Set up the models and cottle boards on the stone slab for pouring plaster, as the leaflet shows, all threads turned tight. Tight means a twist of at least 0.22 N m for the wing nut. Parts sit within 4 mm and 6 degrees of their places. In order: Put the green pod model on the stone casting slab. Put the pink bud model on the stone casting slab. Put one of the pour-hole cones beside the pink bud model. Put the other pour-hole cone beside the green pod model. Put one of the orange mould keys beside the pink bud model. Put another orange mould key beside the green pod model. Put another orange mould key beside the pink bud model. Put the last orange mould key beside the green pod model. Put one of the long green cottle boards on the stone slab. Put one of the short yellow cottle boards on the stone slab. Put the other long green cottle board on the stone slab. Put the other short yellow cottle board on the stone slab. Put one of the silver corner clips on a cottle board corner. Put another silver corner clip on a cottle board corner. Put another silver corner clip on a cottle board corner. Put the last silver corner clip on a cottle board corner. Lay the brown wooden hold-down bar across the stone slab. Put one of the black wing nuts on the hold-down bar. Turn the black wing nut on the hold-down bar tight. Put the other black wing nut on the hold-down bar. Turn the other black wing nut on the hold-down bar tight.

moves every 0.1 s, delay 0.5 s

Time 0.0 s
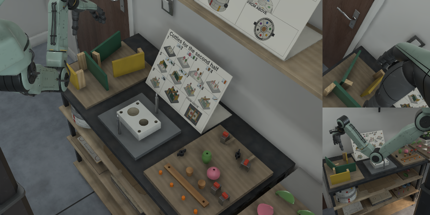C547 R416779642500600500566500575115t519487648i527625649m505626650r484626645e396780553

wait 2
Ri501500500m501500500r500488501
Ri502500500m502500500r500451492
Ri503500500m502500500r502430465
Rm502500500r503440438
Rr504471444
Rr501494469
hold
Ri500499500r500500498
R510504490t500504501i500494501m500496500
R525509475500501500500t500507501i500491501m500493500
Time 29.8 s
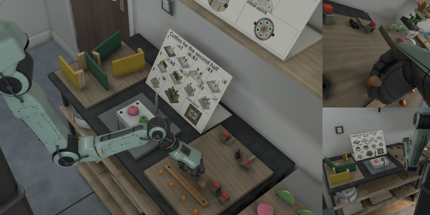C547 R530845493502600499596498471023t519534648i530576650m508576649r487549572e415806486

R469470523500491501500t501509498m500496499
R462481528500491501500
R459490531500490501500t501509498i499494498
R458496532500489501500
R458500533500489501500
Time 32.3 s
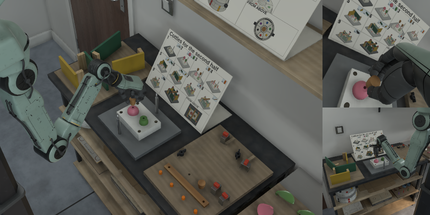C547 R470823570502600500592498539022t519535648i531576650m508576650r487552568e399808492

R500508500
R500507500
R500506500
hold
hold
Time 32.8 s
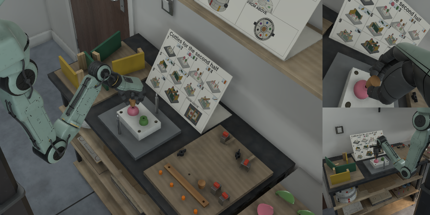C547 R470826570502600501592498539022t519535648i531576650m508576650r487552568e398808491

R500500500
hold
Rt501507498i500496499
Rt500502500i500499500m500499500
Rt500499500i500501500m500501500
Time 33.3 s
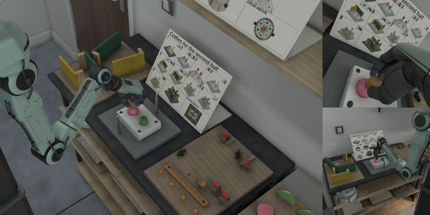C547 R470829570502600501592498539022t519535648i531576650m508576650r487552568e397808490

hold
Ri500501500m500501500
Rt500499500i500501500m500501500
Rt500497500i500503500m500504500
Rt500496500i500504500m500504500
Rm500504500r500499501
Rt500499500i500502500r500498505
R500498499i500502500m500502500r500499506
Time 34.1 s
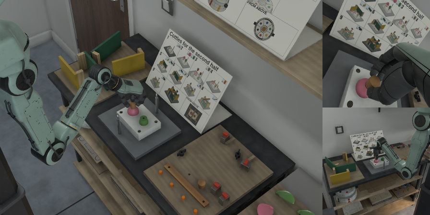C547 R470829570502600501592498539025t519533648i531577650m508577650r487552568e397808490

R502490497500499500500t500499500i500502500m500502500r500499506
R506483492500498500500r500499506
R516488480500494500500r500498505
R525498468500489501500r500499504
R529503463500487501500r500499502
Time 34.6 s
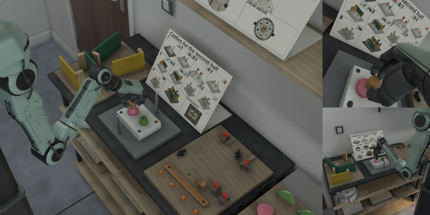C547 R470829570502600501592498539033t519529648i531581650m508582650r487551569e397808490

R529504463500488500500
R528504464500487499500
R527504465500486499500
R528504464499486500500
R529504463499485500500
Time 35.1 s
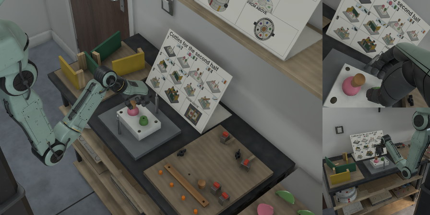C547 R476824561502600501588498548036t519528648i531583650m508584650r487549578e398808488

R530504462500484500500
R531504459500484500500
R533504458499483499500
R533504458499482499500
R533504458499482500500
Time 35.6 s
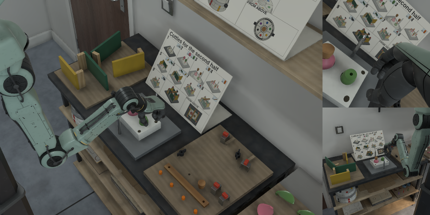C547 R492827541501600502572498569036t519528648i531583650m508584650r487548579e402808486

R534504457499482500500
R534504457499482500500
R532504459500484500500
R530504461500485500500
R527503464499487500500
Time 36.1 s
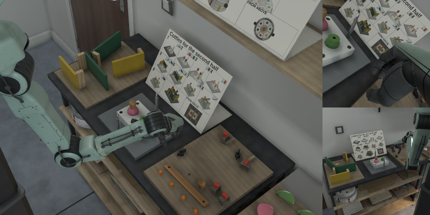C547 R510829518501600502545497589036t519528648i531583650m508584650r487548579e420804484

R525502468499489500500
R523503471499490500500
R520507474499492499500
R516510479499494499500
R509507487
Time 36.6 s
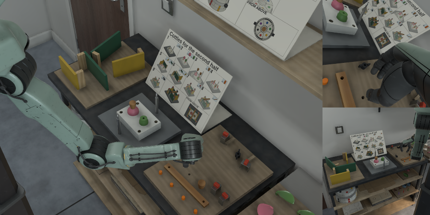C547 R528832495500600503513497599036t519528648i531583650m508584650r487548579e446793474

hold
hold
hold
hold
hold
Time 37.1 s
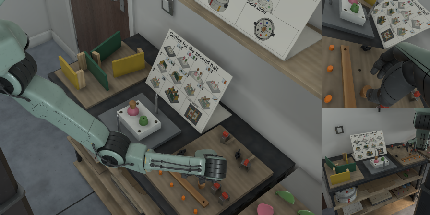C547 R540835479499600503495497600036t519528648i531583650m508584650r487548579e463777466

R501509500
R500518501
R500518501
R500514500
R500512500
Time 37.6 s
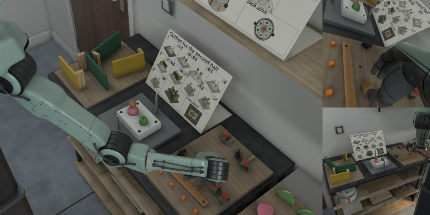C547 R541836478500600502495498600036t519528648i531583650m508584650r487548579e464777466

R500510500
hold
R500501500
Rt501501500i500498500m500498500
Rt501505500i500495500m500495500
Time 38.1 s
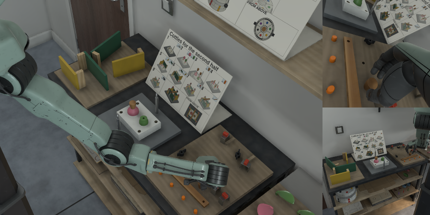C547 R541843479499600502495498600036t519528648i531583650m508584650r487548579e465776466

hold
Rt500504500i500495500m500495500
Rt500503500i500495500m500495500
Rt500503500i500495500m500495500
Rt500499500i500494500m500499500
Rt500503499i499499499m500499499
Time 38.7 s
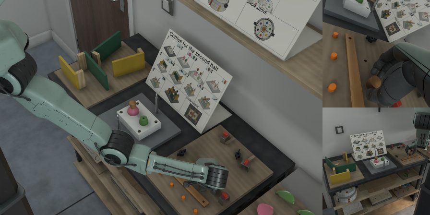C547 R541846479500600502495498600030t520531648i531580650m508580650r487548579e465775466

Rt500507499i499498499m500498499r500500498
Rt501511498i499498499m500496499r500500496
Rt501507498m500497499
Rt501507499i499496499m500496499r500500496
Ri499495499r500500497
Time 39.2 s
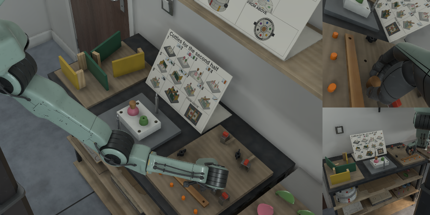C547 R541846479500600502495498600024t520532649i531574651m508576650r487548579e465775466

Rt500508499r500500497
Rt500508498r500501497
R500499500t500509498r500501497
R500494500m499495498r500501497
R499488502t501509498r500501497
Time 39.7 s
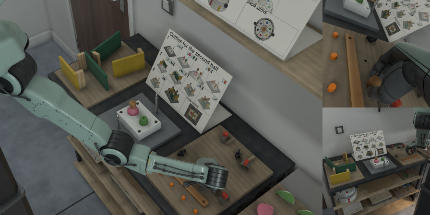C547 R541846479500600502495498600022t520534648i531576650m508576650r487548575e465775466

R493484509500501500500
R486483517500502500500r500501498
R480486525500504500500t501510497i500495498r500502499
R476490530500505501500
R473493533500506501500
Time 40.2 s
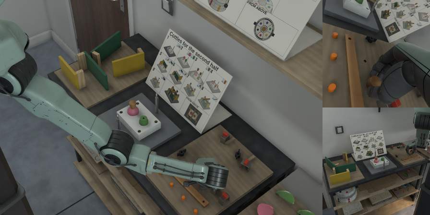C547 R541845479500600502495498600022t519534649i531575650m508576650r487549570e465776466

R472492537501507500500i499495499
R469491540501508500500
R468491540501508501500
R468491540501509501500
R469491540501509501500
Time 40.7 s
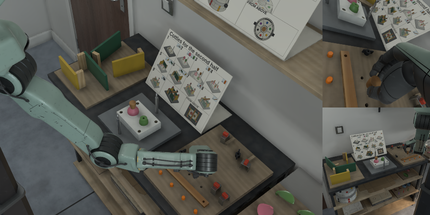C547 R532836491500600501502499600021t520534648i531575650m508575650r487552567e450790473

R469491540500509501500
R470491540500509501500
R469491540501508500500
R469490539501508500500
R469490539501508500500
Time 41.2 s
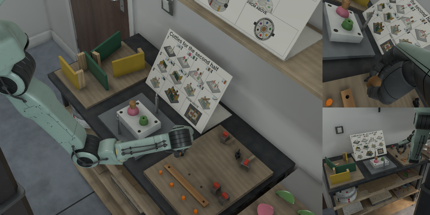C547 R516831510501600502517498599021t520534648i531575650m508575650r487552567e434800481

R469491540501508500500
R471491538501507501500
R474492533501506501500
R479496526501504500500
R486504518501502500500
